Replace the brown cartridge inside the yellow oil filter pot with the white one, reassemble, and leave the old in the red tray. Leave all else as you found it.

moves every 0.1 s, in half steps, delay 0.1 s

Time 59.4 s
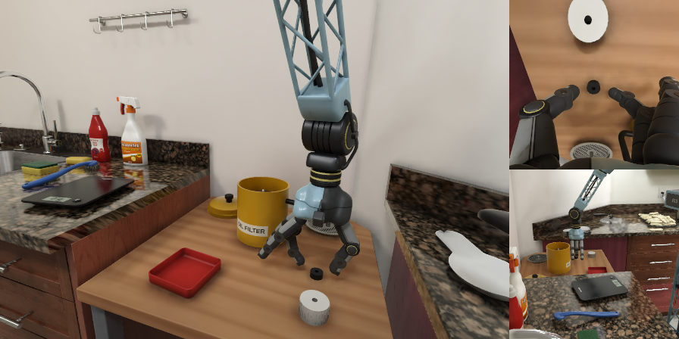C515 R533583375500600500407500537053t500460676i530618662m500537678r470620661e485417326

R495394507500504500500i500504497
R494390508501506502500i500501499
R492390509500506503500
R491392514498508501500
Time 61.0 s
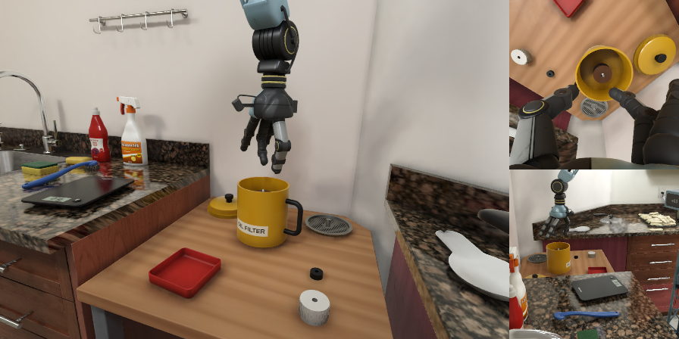C515 R506544415499600503469497595054t500460676i530624657m500537678r470624657e460387357

R489534515500508500500
R495516504502502499500
hold
hold
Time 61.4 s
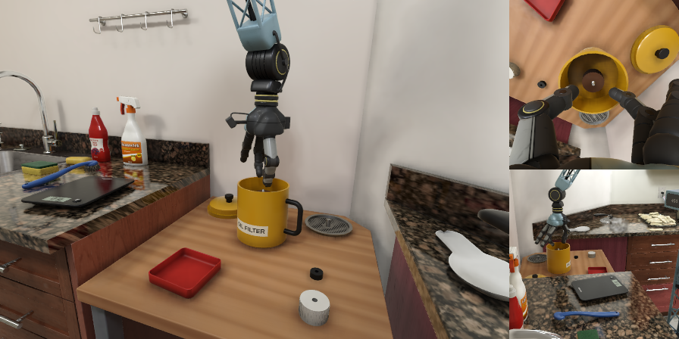C515 R504551418499600503475497597054t500460676i530624657m500537678r470624657e460390360

R500500500500500500500
hold
R500510500
R499520498
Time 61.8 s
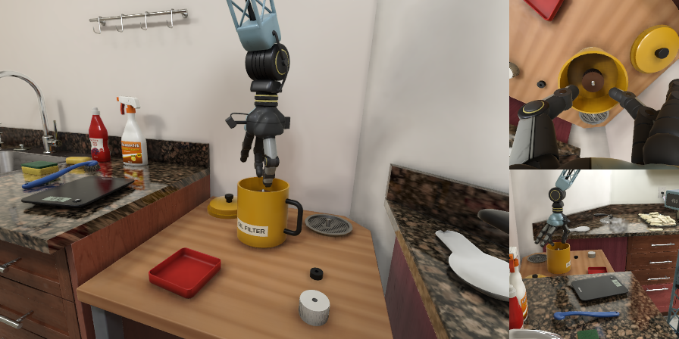C515 R504551418499600503475497597054t500460676i530624657m500537678r470624657e460390359

R500530500
R500534500
R500530500
R500526500
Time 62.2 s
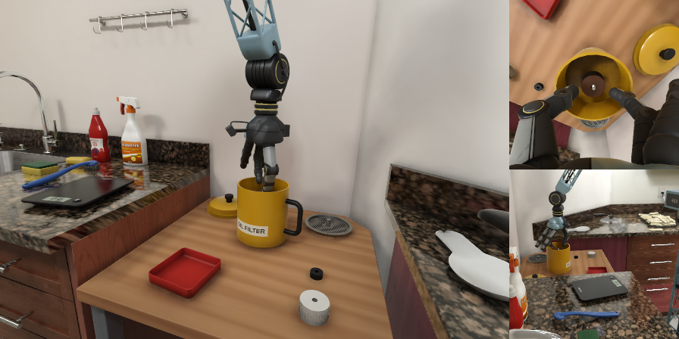C515 R504557418499600503475497597054t500460676i530624657m500537678r470624657e461395361

R500520500
R500512500
R500506500
hold
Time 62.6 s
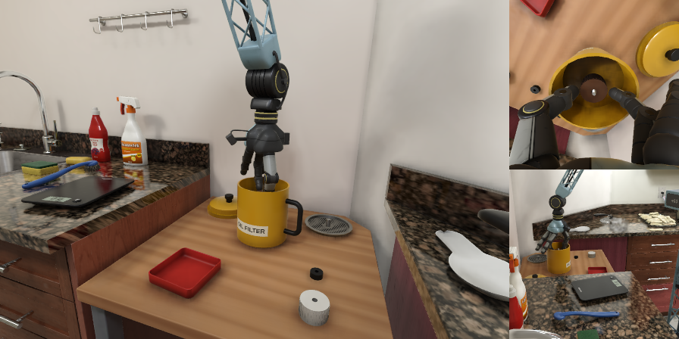C515 R504561418499600503475497597054t500460676i530624657m500537678r470624657e462398362

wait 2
Rt500503500m500497500
Rt500505500m500495500
hold
Rt500505500m500495500
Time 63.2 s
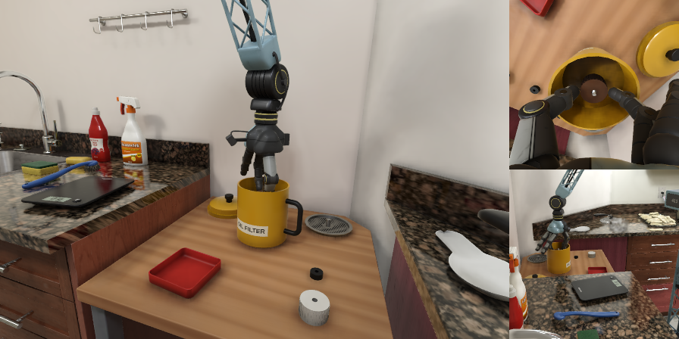C515 R504562418499600503475497597048t500463676i530624657m500535678r470624657e462399362

Rt500501500m500498500
Rt500504499i500497503m500493498r500497503
Rt500506498i500493506m500489497r500494505
Rt500507498m500488497r500493506
R497498500t500508498i500492506m500488497r500492506
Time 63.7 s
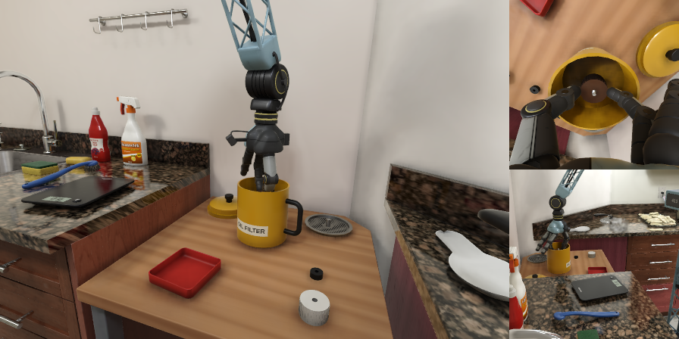C515 R504562418499600503475497597046t500464676i530622659m500533678r470622659e462399362

R497488500i500492506r500492506
R500476500i500492506r500492506
R500464500i500492505r500492505
R500454500i500492505r500492505
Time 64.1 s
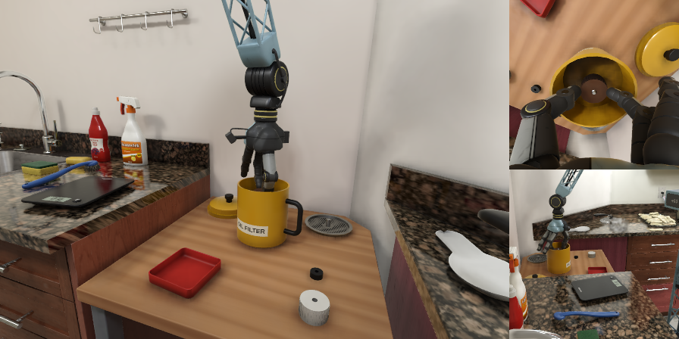C515 R504559418500600503475497597045t500465676i530613667m500533678r470613666e462397361

R500450500i500492505r500492505
R499450498i500492505r500492505
R497448497i500493504r500492504
R492446491i500496502r500493504
